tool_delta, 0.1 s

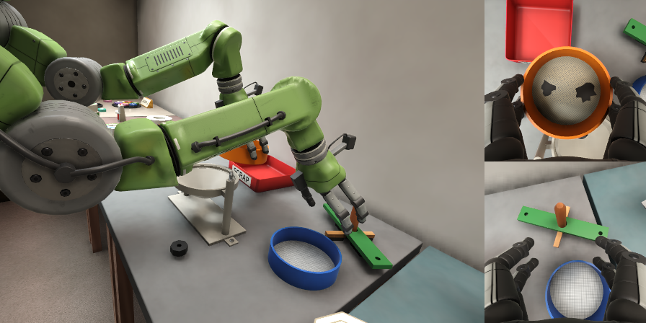R 219 255 470, 53 81 23, 40 -1 -92, 91, tips 19 -54 147, 18 53 147, -18 53 147, -18 -53 147. L 23 195 673, 29 94 20, 56 0 -83, 126, tips 19 73 146, 18 -69 147, -18 -69 147, -18 73 145. Base. Camera 355, 4 34 94, 99 -11 0

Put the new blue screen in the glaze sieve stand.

R488504493500497499531t500484500i500518500m500518499r500481499 L544479535513504471486t500486504i500531504m500531505r500464506 B500500500
